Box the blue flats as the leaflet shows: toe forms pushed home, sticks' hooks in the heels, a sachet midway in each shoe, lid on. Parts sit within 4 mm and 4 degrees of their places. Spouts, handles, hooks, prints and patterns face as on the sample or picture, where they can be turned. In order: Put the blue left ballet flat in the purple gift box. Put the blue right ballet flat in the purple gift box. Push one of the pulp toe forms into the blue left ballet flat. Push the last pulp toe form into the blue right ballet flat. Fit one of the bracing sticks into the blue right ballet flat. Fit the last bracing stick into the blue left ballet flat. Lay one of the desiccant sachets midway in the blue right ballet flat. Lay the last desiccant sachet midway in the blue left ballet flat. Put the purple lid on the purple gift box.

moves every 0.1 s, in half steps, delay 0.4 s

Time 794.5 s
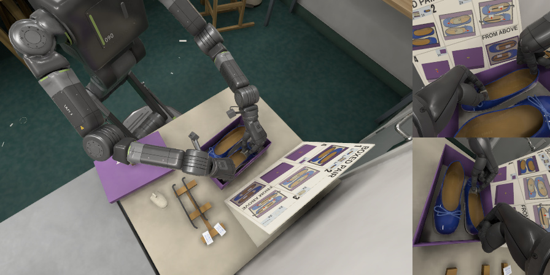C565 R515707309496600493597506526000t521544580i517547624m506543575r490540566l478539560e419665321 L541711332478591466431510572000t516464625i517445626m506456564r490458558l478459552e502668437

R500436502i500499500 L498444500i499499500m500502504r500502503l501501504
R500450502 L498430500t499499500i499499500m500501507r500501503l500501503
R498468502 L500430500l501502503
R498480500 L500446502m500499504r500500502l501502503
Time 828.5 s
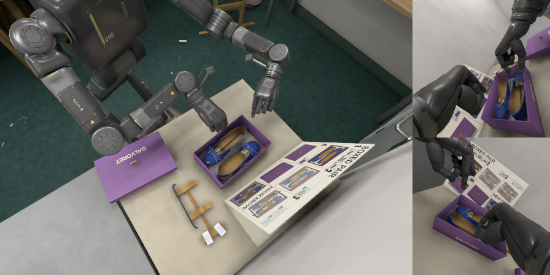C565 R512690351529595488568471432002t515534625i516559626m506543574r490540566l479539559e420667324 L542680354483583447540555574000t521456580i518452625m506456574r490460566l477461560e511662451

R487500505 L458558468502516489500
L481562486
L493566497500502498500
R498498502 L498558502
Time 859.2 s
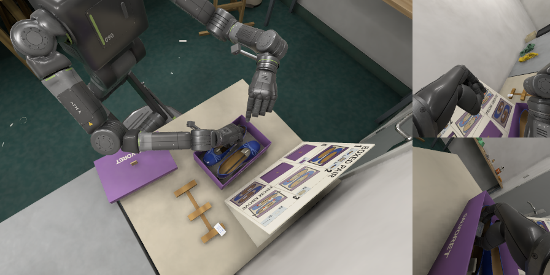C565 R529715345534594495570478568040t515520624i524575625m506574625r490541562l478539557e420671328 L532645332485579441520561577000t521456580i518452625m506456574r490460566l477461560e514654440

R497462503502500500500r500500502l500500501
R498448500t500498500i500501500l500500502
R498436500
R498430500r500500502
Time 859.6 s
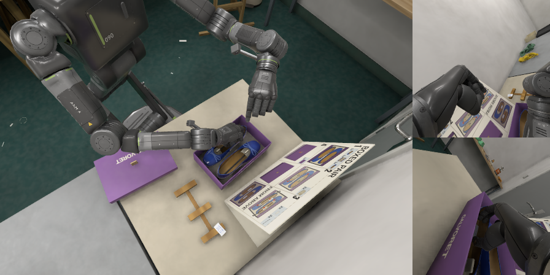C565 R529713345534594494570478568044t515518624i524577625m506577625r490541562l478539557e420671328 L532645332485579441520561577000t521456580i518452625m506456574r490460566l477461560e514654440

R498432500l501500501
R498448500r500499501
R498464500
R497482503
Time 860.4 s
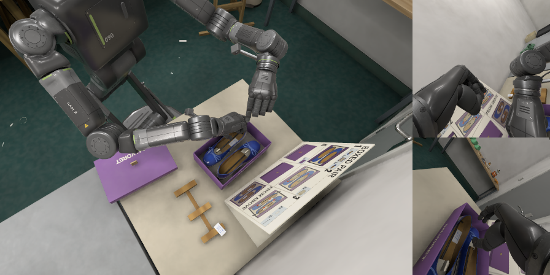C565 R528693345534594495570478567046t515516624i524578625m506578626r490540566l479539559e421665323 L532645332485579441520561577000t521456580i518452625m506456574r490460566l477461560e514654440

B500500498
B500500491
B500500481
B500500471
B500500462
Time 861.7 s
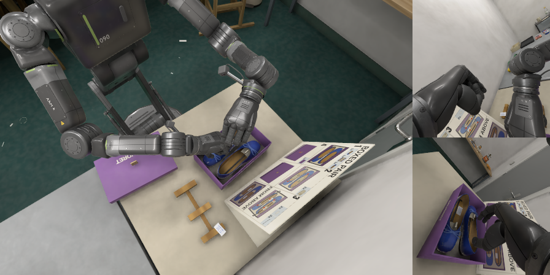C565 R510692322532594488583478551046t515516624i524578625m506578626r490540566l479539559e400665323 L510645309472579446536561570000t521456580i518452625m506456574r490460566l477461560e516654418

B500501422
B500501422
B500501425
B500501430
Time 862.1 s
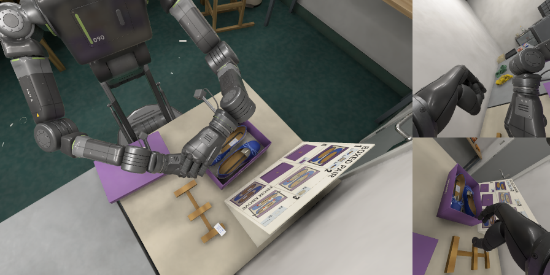C565 R484692303529594481593478530046t515516624i524578625m506578626r490540566l479539559e378665328 L482645289461579453552561560000t521456580i518452625m506456574r490460566l477461560e513654394

B500501435
B500500441
B500500448
B500501457
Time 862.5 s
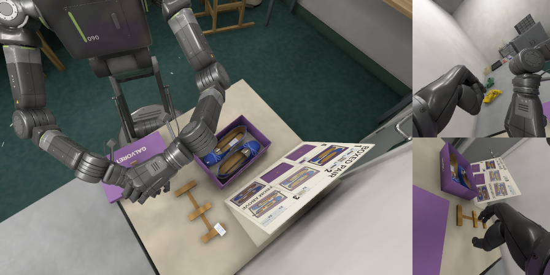C565 R455692289524594475597478507046t515516624i524578625m506578626r490540566l479539559e357665339 L449645276451579464564561546000t521456580i518452625m506456574r490460566l477461560e504654371

B500501465
B500500474
B500500484
hold
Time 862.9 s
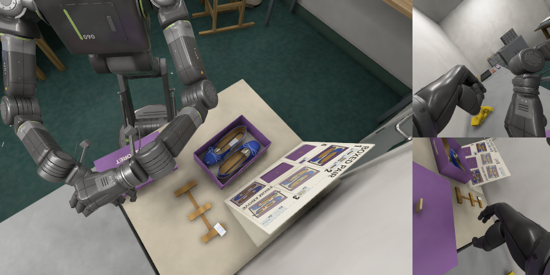C565 R430692283519594471597477490046t515516624i524578625m506578626r490540566l479539559e343665351 L422645272445579474572561534000t521456580i518452625m506456574r490460566l477461560e493654355

hold
hold
Lt500500502i499497501m500500501 B500500499
Lt499502518i499485504m499499512
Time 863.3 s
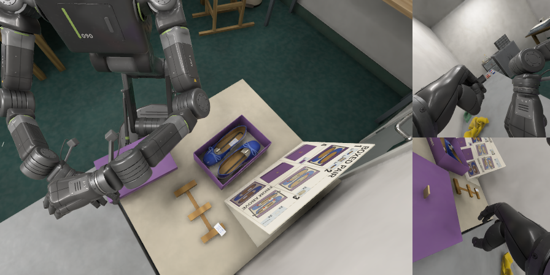C565 R418692282516594469596477481046t515516624i524578625m506578626r490540566l479539559e337665357 L409645272443579478574561528000t521456580i518452625m506456574r490460566l477461560e488654348

Lt497519538i501463504m499490532l501500500
Lt495542541i504456501m499461546
Lt496552526i503460498m500441538
Lt497540507i505474496m501448519l501500500
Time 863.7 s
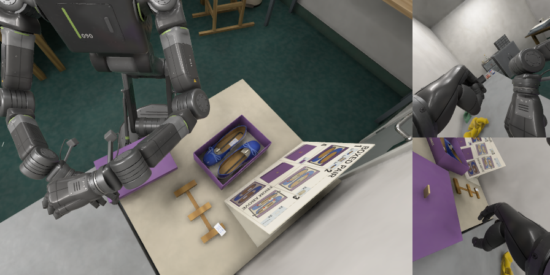C565 R418692282516594469596478481046t515516624i524578625m506578626r490540566l479539559e337665357 L409645272443579478574561528000t521456580i517452625m506456574r490460566l477461560e488654348

Lt499519498i504485496m501472503
Lt500507498i503492498m501490499
Lt500503499
hold
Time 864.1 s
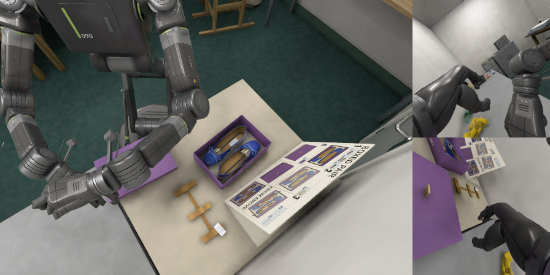C565 R418692282516594469596478481046t515516624i524578625m506578626r490540566l479539559e337665357 L409645272443579478574561527059t516491625i520410628m505424622r490460566l478461560e488654348

hold
hold
hold
hold
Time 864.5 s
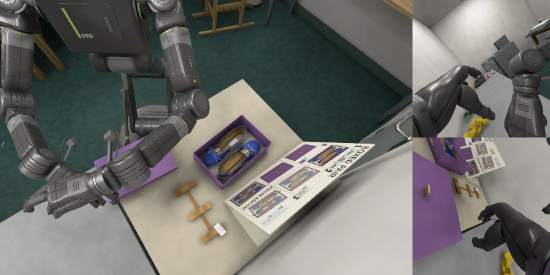C565 R418692282516594469596478481046t515516624i524578625m506578626r490540566l479539559e337665357 L409645272443579479574561527096t515512623i523394624m506394625r490460566l479461560e488654348

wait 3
R495496507501500496500 L511504502502494498500t500492501i500506501m500503500
R492496510504502489500 L525512501503486497500t500487501i500511501m500509500
R485496516506504480500 L543524499505476495500t500484501i501514501m500512500
R482494522509504474500 L558534496509468492500t500486500i501512500m500512500
R475492528509506467500 L576544494512458489500t500486500i500511500m500512500
R472494531510506463500 L590552491514450489500t500493500i500511500m500512500
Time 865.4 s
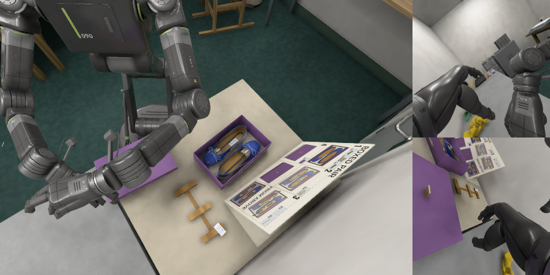C565 R417692283518594470595476481046t515516624i524578625m506578626r490540566l479539559e337665357 L410645272444580478574560530096t515508624i523398625m506395625r490460566l479461560e488654349

R474496530511506465500 L596556490514446489500t500494500i500505500m500511500
R479494525509504467500 L598558489514446489500i500505500m500505500
R483496518507504476500 L598558489516446490500t500499500i500501500m501500500
R490498512503502485500 L599558487517444492500t500491499i500505499m500503499r500500499l500499499
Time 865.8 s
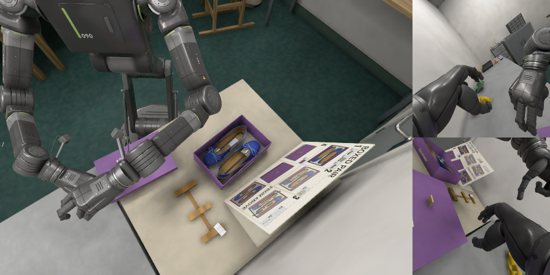C565 R414691287535590474588459476047t515516624i524578625m506578626r490540566l479539559e332670363 L424654270456585471567553552063t515490624i524414626m506411625r490460566l479461560e497657354

R496498509503500493500 L599558485519444494500t500499500i500501500m500502500r501500500l500499500
R497498505501500496500 L599558487520444496500t500493500i500504500m500505500r500500499l500500499
L599558487520444498500t500504501i500499501m500500501r500500501l501500501
L599558487518446498500i500499500
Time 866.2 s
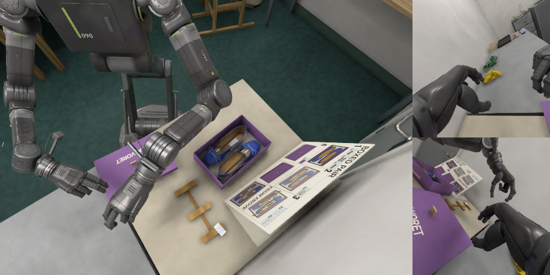C565 R411690292551583478577444470047t515516624i524578625m506578626r490540566l479539559e328676372 L445666267474591467546542578053t515487624i524419626m507418625r490460566l479461560e507661362

L599558485518446500500
L599560485519446502500
L599558485517444504500
L601558486518444506500
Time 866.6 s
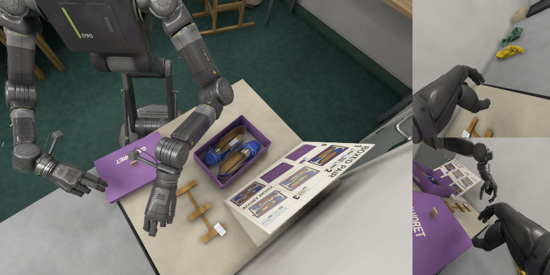C565 R410690292554582478576442470047t515516624i524578625m506578626r490540566l479539559e328677374 L466679264488595472512529595047t515483624i524422626m507421625r490460566l479461559e509665367

L599556487518446506500
L597556487516448509500
L587550487514452507500
L574540490511460506500
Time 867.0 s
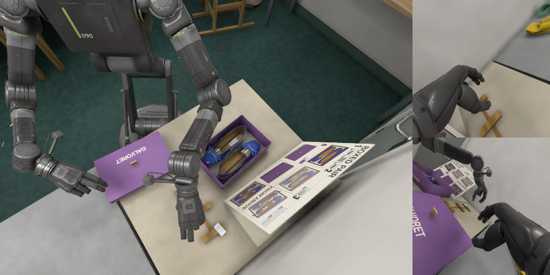C565 R410690292554582478576442470047t515516624i524578625m506578626r490540566l479539559e328677373 L487691262494598481474517595051t515486625i524420625m506420626r490460566l479461560e507666367

L552528493507472505500
L532516497505482503500
L516506499502490500500
hold
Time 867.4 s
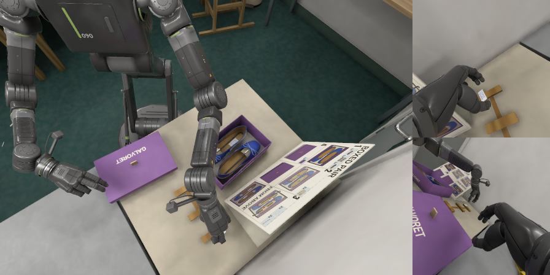C565 R410690292553582478576442470047t515516624i524578625m506578626r490540566l479539559e328677373 L506703259493599490442504582051t515486625i524420625m506420626r490460566l479461560e504665363

L500498502500498500500
hold
hold
L498498500
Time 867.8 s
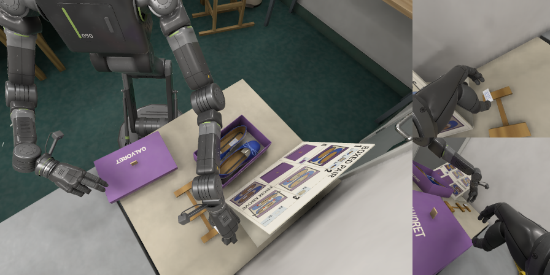C565 R410690292554582478576442470047t515516624i524578625m506578626r490540566l479539559e328677374 L512706258492599493433500574051t515486625i524420625m506420626r490460566l479461560e501662360

L498500500
L498512502
L500524502
L498540502
L498544502500500498500
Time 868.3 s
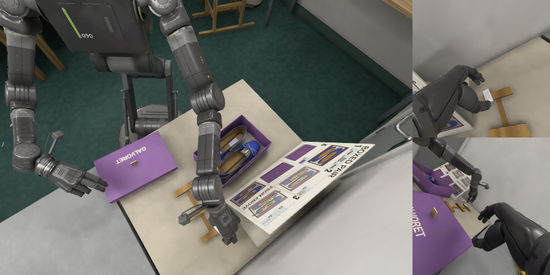C565 R410690292553582479576442470047t515516624i524578625m506578626r490540566l479539559e328677374 L512707258492599493432500574051t515486625i524420625m506420626r490460566l479461560e501662360

L497538503
L498526502
L498512502
hold
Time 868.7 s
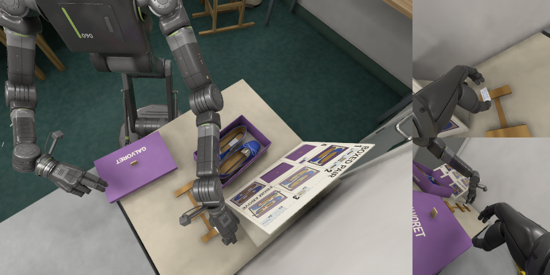C565 R410690292553582478576442470047t515516624i524578625m506578626r490540566l479539559e328677374 L512713258492599493433500574051t515486625i524420625m506420626r490460566l479461560e500663359

hold
Lt500497500i500503500m500503500
Lt500495500i500505500m500505500
Lt500495500i500505500m500505500
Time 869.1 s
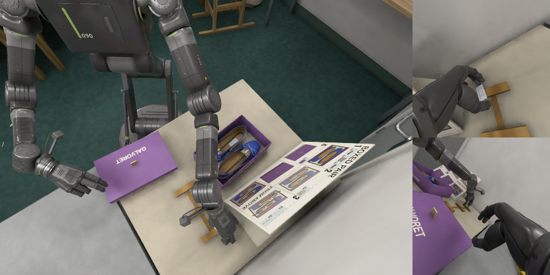C565 R410690292554582478576442470047t515516624i524578625m506578626r490540566l479539559e328677374 L512718258493599493433500574051t515486625i524420625m506420626r490460566l479461560e498664359

Lt500495500i500505500m500506500
Lt500498500i500501500m500502500r500500499
Lt500497499i500502500m500502499r500500498l500500498
Lt500499500r500500499l500500499
Lt500497500i500502500m500502500r500500499l500500499
Lm500502500r500499499l500500499
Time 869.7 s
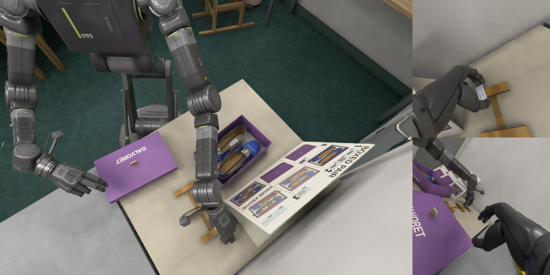C565 R410690292554582479576442470047t515516624i524578625m506578626r490540566l479539559e328677374 L512718258493599493433500574040t515481625i524426625m506426626r490460566l479461560e498664359

L498494500t500497499r500499498
L498490500t499497499i500502500m500504499l500500498
L498484502i500501500m500503500
L500482502
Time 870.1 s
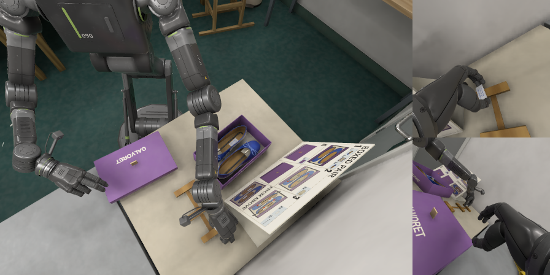C565 R410690292554582479576442470047t515516624i524578625m506578626r490540566l479539559e328677374 L512718258493599493433500574038t516480625i524428625m506427625r490460565l479461559e498664359

L500486502t500497500
Lm500503499
L498494502t500498500
Ll501500501
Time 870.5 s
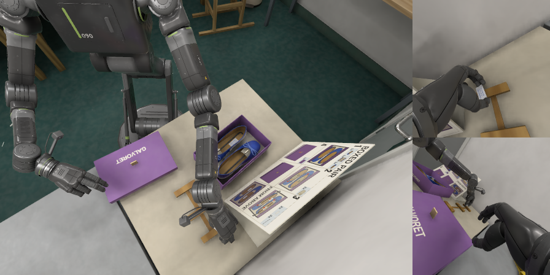C565 R410690292554582479576442470047t515516624i524578625m506578626r490540566l479539559e328677374 L512716258493599493433500574035t515479624i524430625m506427625r490459563l478461557e498664359

hold
Lt500498500r500500501
hold
L495494505500496500500l500500501
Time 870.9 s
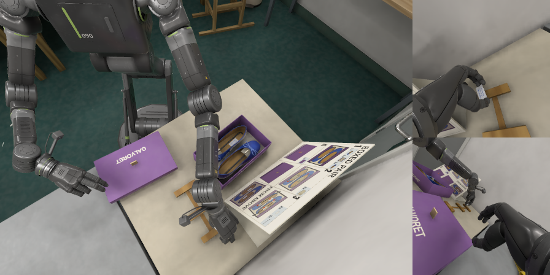C565 R410690292554582479576442470047t515516624i524578625m506578626r490540566l479539559e328677374 L512715258493599493433500574036t515479625i524430625m506428626r490459563l478461557e499663359

L490486512502490500500
L481474525503478497500i500499500m500502500
L473460536507466496500t500498500
L469452548509456496500r500501501e489504498
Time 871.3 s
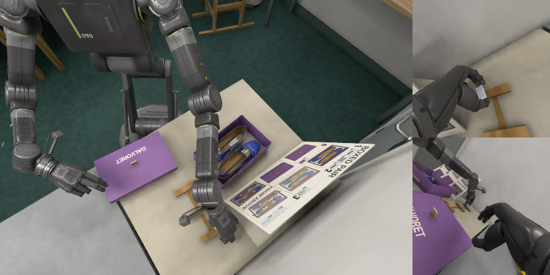C565 R410690292554582479576442470047t515516624i524578625m506578626r490540566l479539559e328677374 L512715258493599493432500574036t515480625i524430625m506428626r490459564l479461558e499663359

L476446558511448496500m500502499
L493446565513442495500
L515446568515440495500
L536450574516438497500
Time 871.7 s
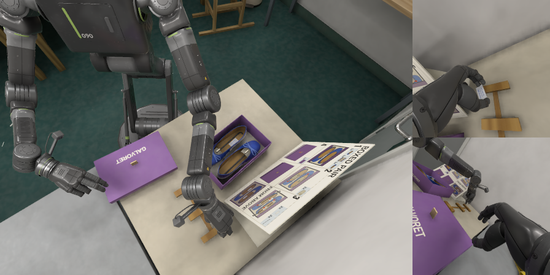C565 R410690292554582479576442470047t515516624i524578625m506578626r490540566l479539559e328677374 L508709263495600495420499560036t515480625i524429625m506428626r490459564l479461558e498665360

L551456577516438499500
L552466569515446501500e501494496
L538476551508460500500e464512493
L523488542506470501500e420526491
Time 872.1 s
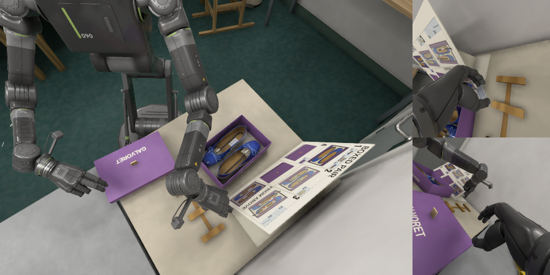C565 R410690292554582479576442470047t515516624i524578625m506578626r490540566l479539559e328677373 L509699277499600503403499525037t515480625i524429625m506428625r490460565l479461558e496665359

L517496541508472500500e414522488
R498498502 L515498542511474502500e430510486
L518498557511464502500e427504485
L522502581511452504500e415498486
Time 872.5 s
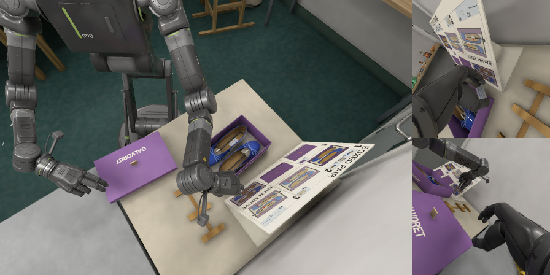C565 R411690292553582478576442470047t515516624i524578625m506578626r490540566l479539559e328677373 L518693289497600509400498491037t515480625i524429625m506428625r490460565l479461558e495665359

L517512599513444505500e417492485
L514518603516442507500e432486486
L508534584521454510500e464482485
L505552554524470515500e499478484
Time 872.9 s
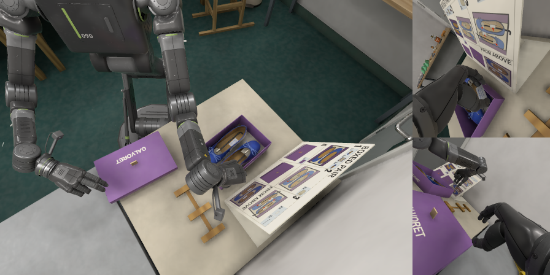C565 R410690292554582479576442470047t515516624i524578625m506578626r490540566l479539559e328677373 L521693299492599513405497468037t515480625i524429625m506428625r490460565l479461558e479668356

L506556527522484516500e515476483
L504542509515494513500e519482486
L500524502510500510500e516488490
L498512500
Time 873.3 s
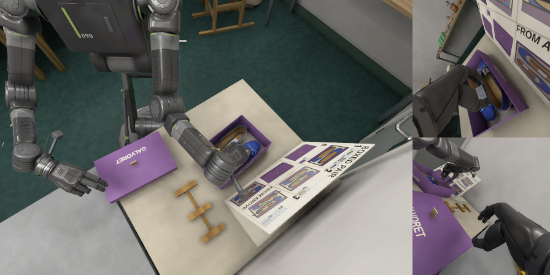C565 R410690292554582478576442470047t515516624i524578625m506578626r490540566l479539559e328677373 L523698317480596519422496437037t515480625i524429625m506428625r490460565l479461558e466666354

hold
hold
R498498502
hold
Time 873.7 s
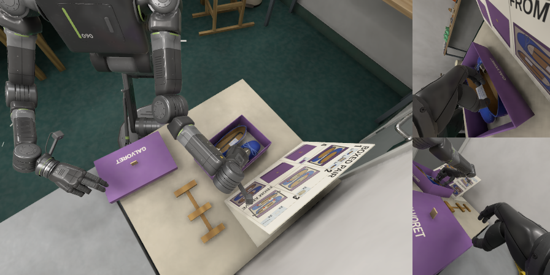C565 R411690292554582479576442470047t515516624i524578625m506578626r490540566l479539559e328677373 L524706319471591528426496433037t515480625i524429625m506428625r490460565l479461558e469663351

hold
L503504503498502502500
L505512505498504502500
L505524505
L501532504
L498530502
L498522502
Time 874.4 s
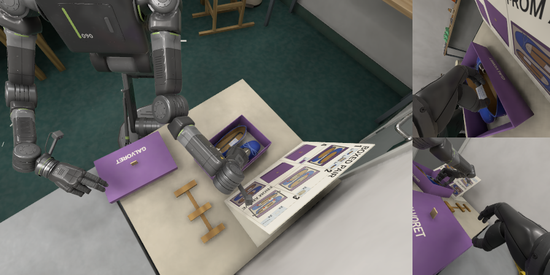C565 R410690292554582478576442470047t515516624i524578625m506578626r490540566l479539559e328677373 L524707319470591528425496434037t515480625i524429625m506428625r490460565l479461558e470663351

L498512502
hold
hold
hold
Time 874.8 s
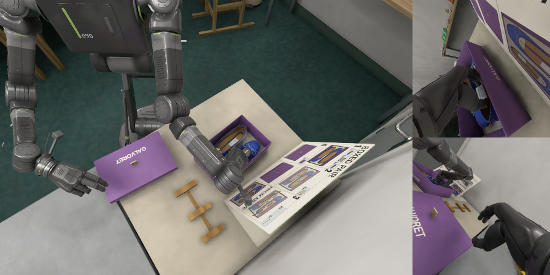C565 R410690292554582479576442470047t515516624i524578625m506578626r490540566l479539559e328677373 L524713320470591528424495435037t515480625i524429625m506428625r490460565l479461558e471664352

L498496502t500499500m500501500
Lt499500500m500501500
Lt500501500i500499500m500499500
L498494502t500502500i500498500m500498500
L500488500t500503500i500497500m500497500
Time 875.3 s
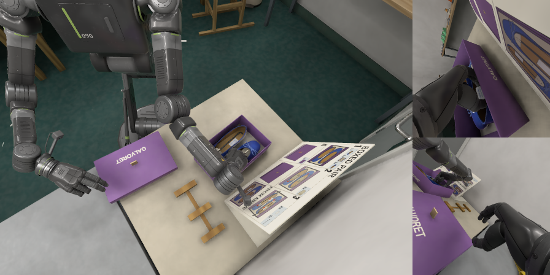C565 R410690292554582479576442470047t515516624i524578625m506578626r490540566l479539559e328677373 L524715320470591528424495435037t515480625i524429625m506428625r490460565l479461558e471665352

L502478500t500503500i500496500m500497500
L502470500
L500462500t500500499r500500501l500500501
L498448500
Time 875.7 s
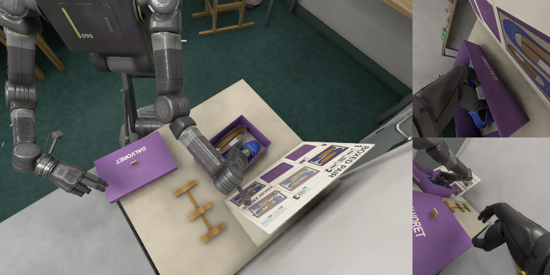C565 R410690292554582479576442470047t515516624i524578625m506578626r490540566l479539559e328677373 L524714320470591528424495435039t515481625i524428625m507427626r490460565l479461558e471665352

L498434502e487480486
L500428502e484472481
L500434502e483468479
L498450502e488474484
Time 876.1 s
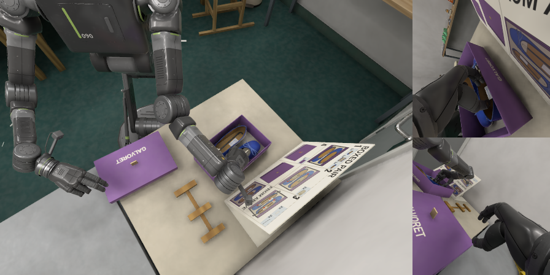C565 R410690292554582479576442470047t515516624i524578625m506578626r490540566l479539559e328677373 L525709319470591528424495435045t515483625i524424625m507424626r490460565l479461559e471664352

L498466502500502500500e492482490
L500480502
L500490502
hold
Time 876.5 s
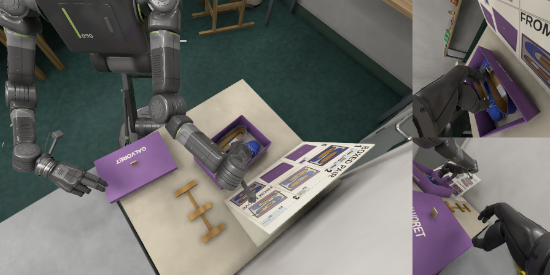C565 R410690292554582479576442470047t515516624i524578625m506578626r490540566l479539559e328677373 L525696319470591528424495435044t515483624i524424625m507424626r490460566l479461559e468659348

hold
hold
L498500502495500495500t500494500i500506500m500506500
L499502504490500490500t500489500i500511500m500512500e486520511
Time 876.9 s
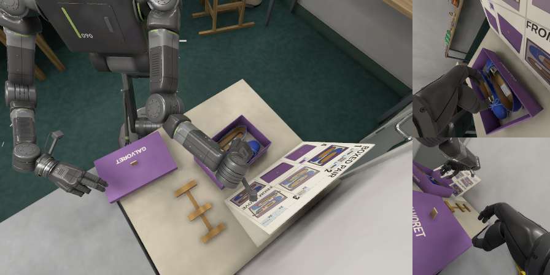C565 R410690292554582479576442470047t515516624i524578625m506578626r490540566l479539559e328677374 L525692319470591528424495435044t515483624i524424625m507424626r490460566l479461559e467656347

L497506505482500481500t500489500i500512500m500513500e479540527
L495510505474500475500t500490500m500506499e476558542
L495516505466500466500t500497500i500506500m500505499e471572557
L495520505463500461500t500498500m500503500e472578569
L495518505463500461500t500497500e480576578
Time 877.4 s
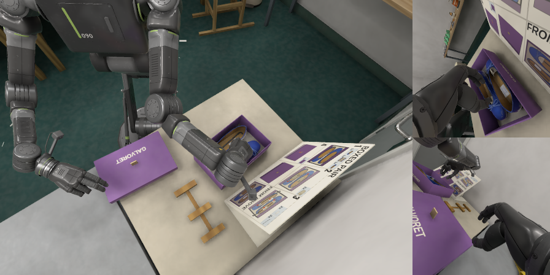C565 R410690292554582479576442470047t515516624i524578625m506578626r490540566l479539559e328677374 L525692319473593525424495435034t515478624i524429626m507429626r490460566l479461559e465658348

L493518506466502466500t500498500m500501500r500500499l500500499e492568577
L495528505475502477500t500499500r500499500l501500500e505554569
L497542503484500485500t500499500r500499500e512542557
L500548502492500493500r500500501l500500501e519528541
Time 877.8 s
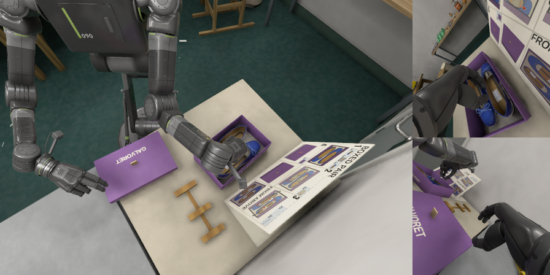C565 R410690292554582479576442470047t515516624i524578625m506578626r490540566l479539559e328677374 L525696319495600504423499436017t515470624i524438626m507438625r490460566l479461559e460672359

L500552502e524524534
L501542504e526518527
L499536504e527516523
L497526505e523510520
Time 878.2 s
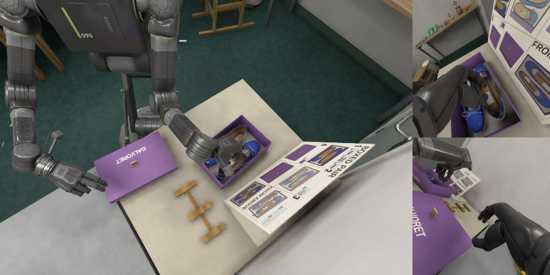C565 R410690292554582478576442470047t515516624i524578625m506578626r490540566l479539559e328677373 L525702319513598486423501437014t515468624i524439626m507439625r490459566l479461559e460683373

L497520505e516508515
L499514504e508504509
L498510502
hold
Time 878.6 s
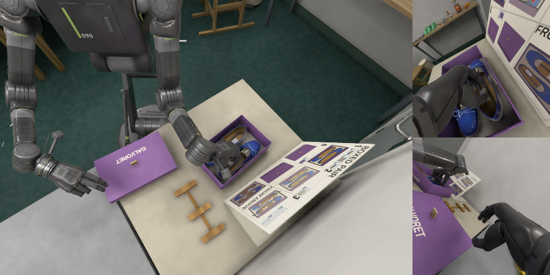C565 R410690292554582479576442470047t515516624i524578625m506578626r490540566l479539559e328677373 L525711319514598485422501437013t516467624i524439626m507439625r490460566l478461560e465687379

L500502500
Lt499500500
L500500502
hold
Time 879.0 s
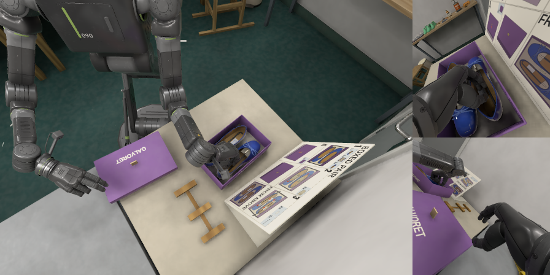C565 R410690292554582479576442470047t515516624i524578625m506578626r490540566l479539559e328677373 L524715319514598485422501437013t516467624i524439626m507439625r490460566l478461560e467688381

hold
hold
hold
Lm499500501
hold
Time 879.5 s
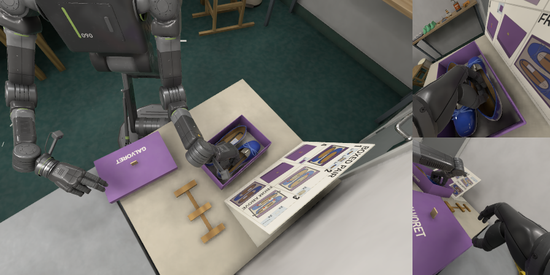C565 R410690292554582479576442470047t515516624i524578625m506578626r490540566l479539559e328677373 L524715319514598485422501437013t515467624i524439626m507439625r490460566l478461560e467688381

L500500502500502500500
L500500500500508500500
L502502500500510500500t499501501
L502502502500510500500m501500500
L502500502500508500500
L502502502500506500500
